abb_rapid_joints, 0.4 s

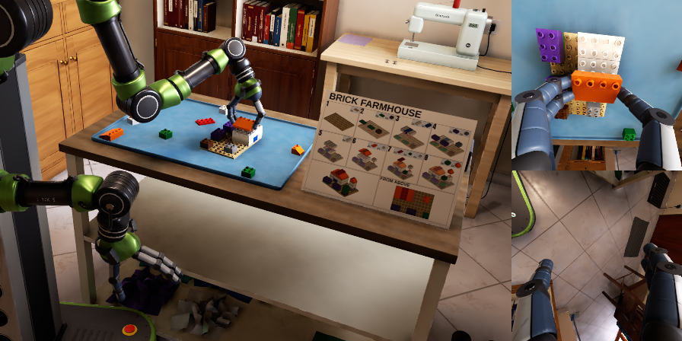R joints 1 -33 129 0 -105 0, 308 -227 1, 52 -2 -86, 86 -3 52, 126, tips 0 -75 146, 12 74 147, -12 74 147. L joints 43 12 101 36 -95 121, 464 500 83, -2 0 -100, 91 -41 -2, 57, tips 0 36 145, 12 -38 147, -12 -39 147. Torso joints 604. Base. Camera 540 -1130 817, -2 87 -49, 100 6 7
T_ROB_R: MoveAbsJ [1.4,-33.0,129.0,0.0,-104.9,0.4], vmax, fine, tool0;
T_ROB_R: g_MoveTo 126.1;
T_ROB_R: Set_thumb [0.0,-74.9,145.6];
T_ROB_R: Set_index [11.5,73.7,146.7];
T_ROB_R: Set_middle [-11.5,73.7,146.7];
T_ROB_L: MoveAbsJ [43.5,12.3,101.0,35.8,-95.4,121.4], vmax, fine, tool0;
T_ROB_L: g_MoveTo 57.0;
T_ROB_L: Set_thumb [0.0,35.6,144.6];
T_ROB_L: Set_index [11.5,-38.3,146.6];
T_ROB_L: Set_middle [-11.5,-38.6,146.7];
Set_torso [604.1];
Set_base [0.0,0.0,0.0];

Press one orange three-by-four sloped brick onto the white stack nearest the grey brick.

T_ROB_R: Set_index [11.5,73.6,146.8];
T_ROB_R: Set_middle [-11.5,73.6,146.8];
T_ROB_L: MoveAbsJ [43.5,11.8,99.5,35.7,-93.8,120.2], vmax, fine, tool0;
T_ROB_L: g_MoveTo 42.2;
T_ROB_L: Set_thumb [0.0,5.9,134.7];
T_ROB_L: Set_index [11.5,-10.4,140.2];
T_ROB_L: Set_middle [-11.5,-10.5,140.7];
Set_base [-0.2,0.0,0.0];
